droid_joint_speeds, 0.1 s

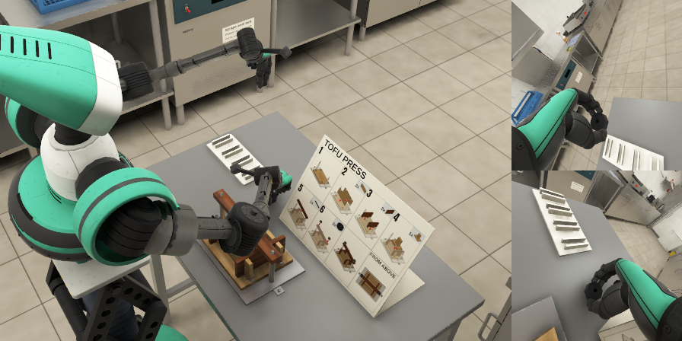R joints 56 8 -86 53 50 -34 21, 544 53 26, -1 1 -100, 80 59 -1, 29, tips 15 25 124, 23 70 125, 6 68 125, -10 40 63, -21 39 56. L joints 63 25 -44 69 18 -93 63, 645 259 301, 1 0 -100, -75 -67 -1, 30, tips 15 -23 124, 24 -68 125, 6 -68 125, -10 -43 55, -22 -42 51. Torso joints 439. Base. Camera -219 -974 1409, 40 59 -70, 83 -56 1

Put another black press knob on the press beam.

[0.11, 0.28, 0.01, 0.39, 0.40, -0.08, -0.54, 0.85, 0.000, 0.000, 0.000, 0.000, 0.000, 0.000, 0.000, 0.000, 0.000, 0.000, 0.000, 0.000, -0.003, 0.001, -0.009, -0.47, 0.10, -0.01, 0.87, -0.14, -0.47, 0.54, 0.85, 0.000, 0.000, 0.000, 0.000, 0.000, 0.000, 0.000, 0.000, 0.000, 0.000, 0.000, 0.000, 0.000, 0.000, 0.000, 0.000, 0.000, 0.000, 0.00]
